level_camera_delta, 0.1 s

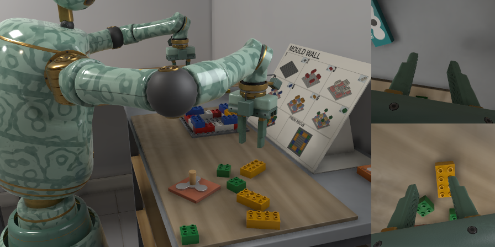R 154 372 888, 0 100 0, 79 0 -62, 41. L -28 347 1522, 1 100 -1, 97 -1 22, 41. Base. Camera 459, -1 34 94, 100 3 0

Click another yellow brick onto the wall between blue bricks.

R500515477499512500500 L500500500 B500500500
